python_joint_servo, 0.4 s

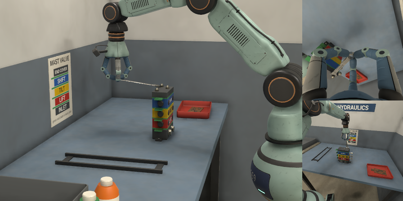R joints 39 31 66 5 74 51, 454 -365 205, -1 -3 -100, -1 -100 3, 14, tips 0 -18 132, 11 6 130, -12 8 132. Torso joints 199. Base. Camera 605 1311 505, -16 -96 -22, -99 16 0
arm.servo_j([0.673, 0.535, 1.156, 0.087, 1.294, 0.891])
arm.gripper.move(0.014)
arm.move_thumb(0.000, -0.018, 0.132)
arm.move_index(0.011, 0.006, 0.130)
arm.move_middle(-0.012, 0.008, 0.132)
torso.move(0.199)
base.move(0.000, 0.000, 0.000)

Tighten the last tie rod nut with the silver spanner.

arm.servo_j([0.663, 0.555, 1.207, 0.085, 1.220, 0.895])
arm.gripper.move(0.001)
arm.move_thumb(0.000, -0.004, 0.123)
arm.move_index(0.002, -0.001, 0.125)
arm.move_middle(-0.002, -0.010, 0.117)
